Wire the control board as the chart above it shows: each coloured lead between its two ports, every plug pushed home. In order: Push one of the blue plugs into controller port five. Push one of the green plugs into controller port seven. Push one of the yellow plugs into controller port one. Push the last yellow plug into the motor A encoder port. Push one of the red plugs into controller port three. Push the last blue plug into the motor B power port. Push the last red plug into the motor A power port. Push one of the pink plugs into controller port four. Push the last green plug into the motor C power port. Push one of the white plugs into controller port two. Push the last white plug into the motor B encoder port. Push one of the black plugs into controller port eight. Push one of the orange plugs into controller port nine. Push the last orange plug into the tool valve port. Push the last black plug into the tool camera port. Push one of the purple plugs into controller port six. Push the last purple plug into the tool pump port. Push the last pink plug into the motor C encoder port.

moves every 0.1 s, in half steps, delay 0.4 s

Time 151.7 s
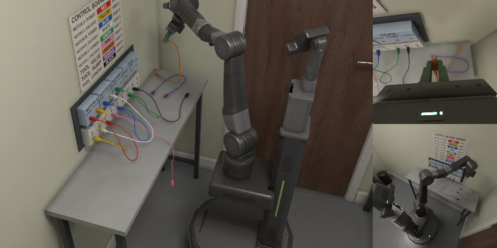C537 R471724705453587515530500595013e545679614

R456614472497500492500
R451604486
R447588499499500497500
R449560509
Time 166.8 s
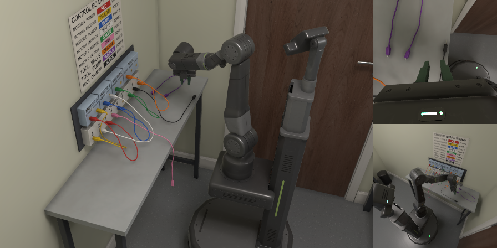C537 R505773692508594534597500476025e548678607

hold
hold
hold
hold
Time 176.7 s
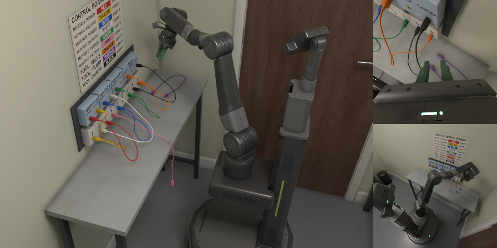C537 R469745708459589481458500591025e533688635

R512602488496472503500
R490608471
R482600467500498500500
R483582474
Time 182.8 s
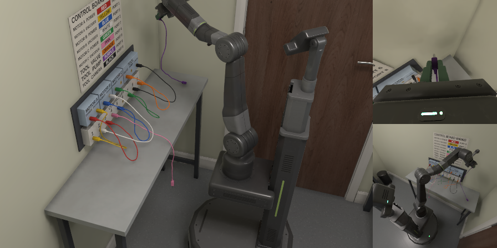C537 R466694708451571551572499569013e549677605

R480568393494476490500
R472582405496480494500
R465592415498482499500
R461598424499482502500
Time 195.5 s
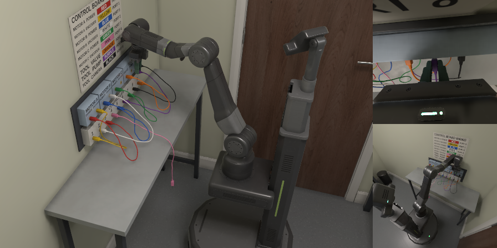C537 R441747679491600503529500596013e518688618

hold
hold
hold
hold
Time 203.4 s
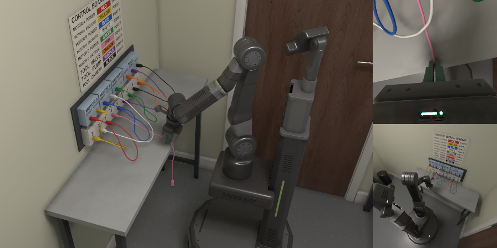C537 R480796602481598509543500590003e559676593

hold
hold
R495474502499502497500
R488450506500506496500
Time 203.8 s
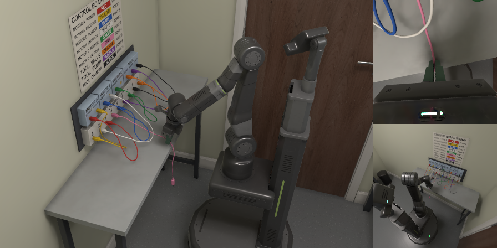C537 R480796602481598509543500590003e559676593

R484436506500510496500
R482432505497510496500
R481432507497510496500
R481432507499510497500
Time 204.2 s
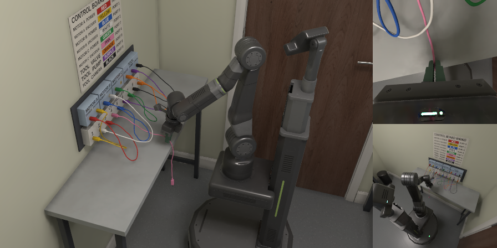C537 R480792602482598509544500590003e561676593

R480432506499512497500
R479434508497512496500
R476436509497512496500
R474436508497514496500
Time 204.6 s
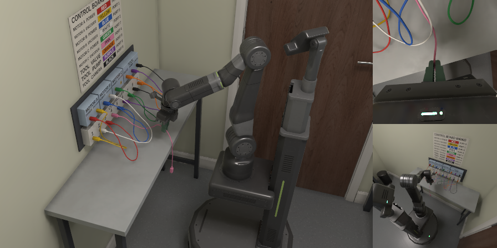C537 R475775604486599509552500586003e566676594

R472438509499516497500
R469438510499516497500
R466440511497516496500
R464442510497518496500
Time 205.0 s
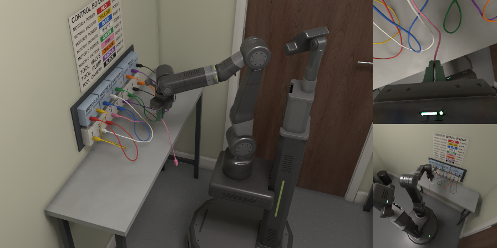C537 R471763605488599508559500581003e565676594

R462444511499520497500
R460446514497522496500
R463448522495526497500
R468452531495530497500
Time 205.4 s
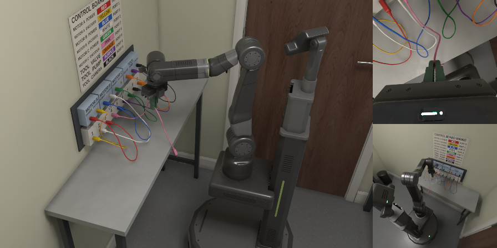C537 R463748608492599507570500572003e558676593

R479464543494536495500
R490478555492542494500
R505494560491540496500
R517510561490538498500
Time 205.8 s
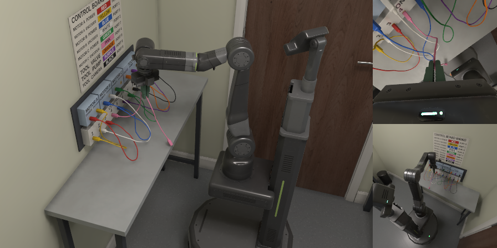C537 R455736612496600505582500557003e548677593

R525522558492536498500
R527530555496534498500
R525540545503530499500
R523550535508528502500
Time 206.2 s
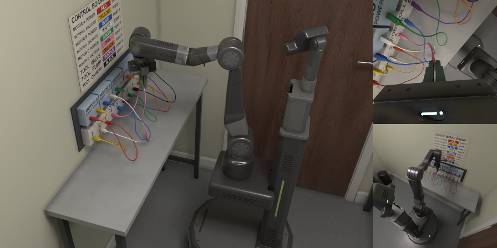C537 R455735625500600499595500530003e543678596

R519558516515518501500
R516560499522508501500
R516562485521492503500
R522560482514476502500
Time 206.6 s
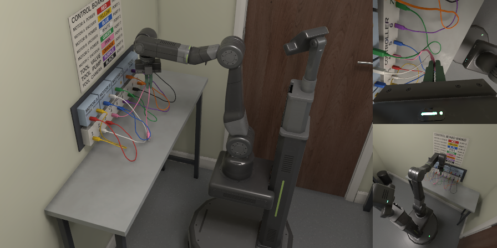C537 R460744635500600499600500506003e544678598

R529558481504460500500
R534556479498448499500
R536554480495440497500
R538550480491436496500
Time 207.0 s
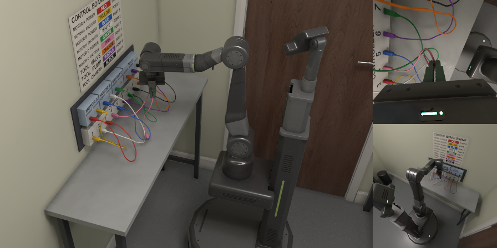C537 R464757633499599512599500511003e549677596

R540546481490436493500
R540544481488436492500
R540544481489434490500
R536542484492436489500
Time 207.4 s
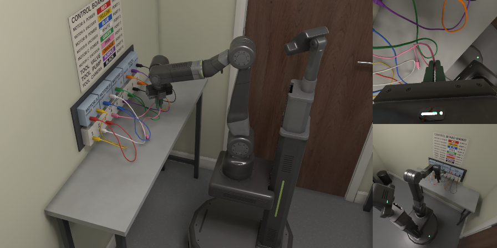C537 R470768629496600509588499547003e553676595

R527536486494442488500
R517528488495454491500
R508516493498474495500
hold
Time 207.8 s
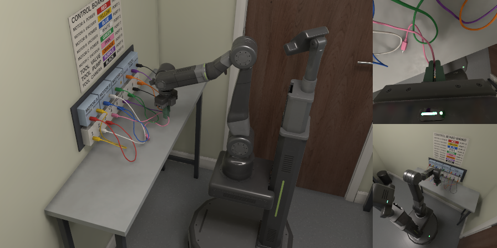C537 R480779625501600499551500586003e554676595

R501500498
R501498498500500500500
R500498500
hold
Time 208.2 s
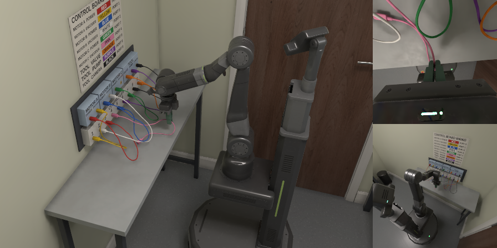C537 R482783623506600498531500595003e552677595

hold
hold
hold
R501492512500474500500
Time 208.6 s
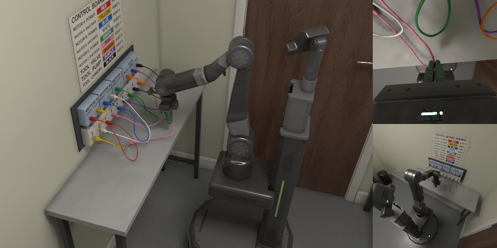C537 R482783623506600498530500595003e552677595

R501484525499448502500
R502478534499438502500
R502478534501436503500
R498480532501434503500
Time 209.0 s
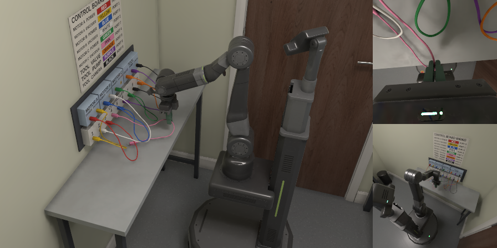C537 R482782624506600499523500597003e552677595

R497482530501434503500
R496486527499434502500
R493488523499434502500
R493492519499442502500
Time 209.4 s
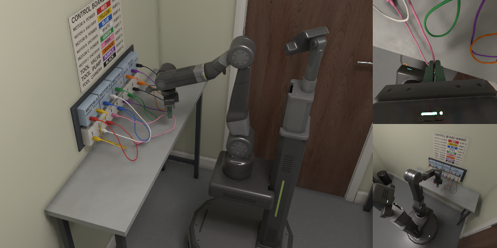C537 R482778631504600501475500597003e553676596

R495494515502452501500
R496496509502472501500
hold
hold
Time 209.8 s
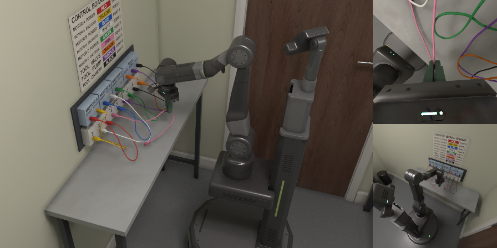C537 R481775637502600501434501575003e553677597

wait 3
R503500499
hold
R501498498
hold
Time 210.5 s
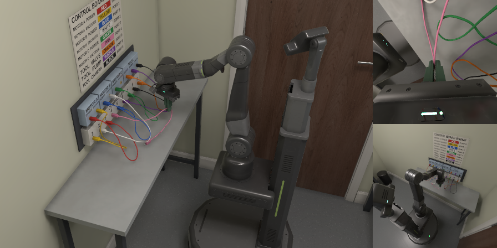C537 R480775638502600502425500566003e552677597

hold
R498508477497496501500
R493518455497494501500
R489522444499496502500
R488522441497498501500
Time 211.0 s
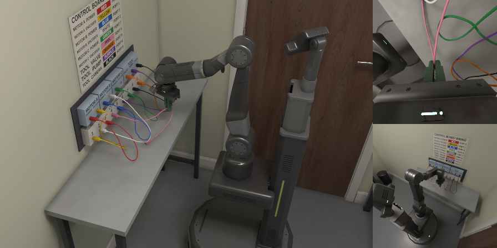C537 R480775638502600502425500566003e552677597

R489518439496502503500
R489516439497510501500
R489512439499520502500
R490510438499528502500
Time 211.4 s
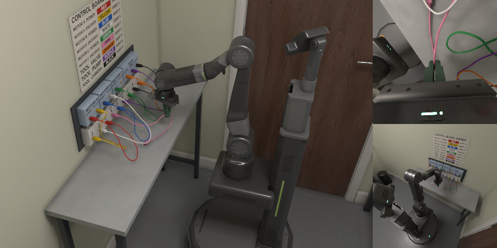C537 R478779627501600501423500564003e553676595

R490506438497536501500
R487502439498544499500
R484502440498550499500
R483502439499556502500
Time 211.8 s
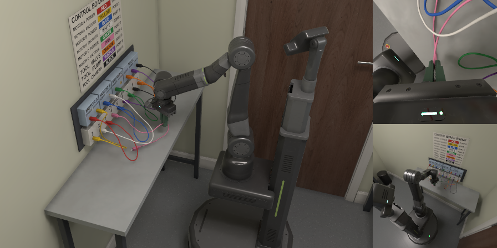C537 R476782613500600501432499574003e553676594

R479502441499562502500
R476500447498566499500
R475500450498568499500
R475500455500568500500
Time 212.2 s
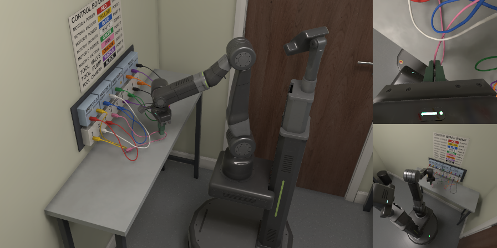C537 R472783600500600500464500593003e551677592

R479500459499562502500
R482500467499552502500
R489498481500532500500
R496498494
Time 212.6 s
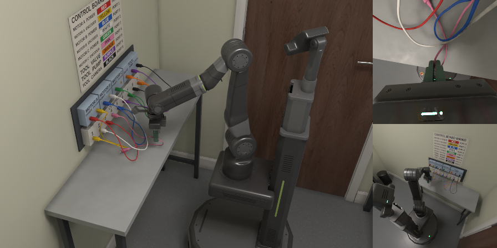C537 R467783589500600500514500599003e546677590

hold
hold
hold
hold
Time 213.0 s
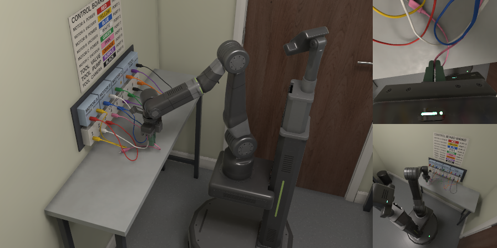C537 R464783584500600501538500592003e544678589

hold
R501500503
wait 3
R517496521500480500500
R532494544500460500500
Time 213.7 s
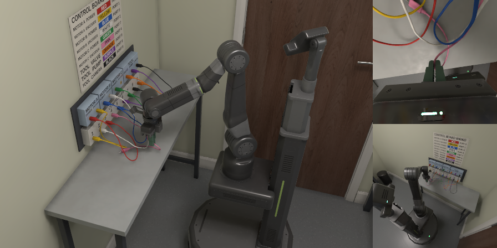C537 R464783584500600500538500593003e544678589

R540492556497450501500
R541494559500446500500
R542494562501444498500
R539492563501444498500
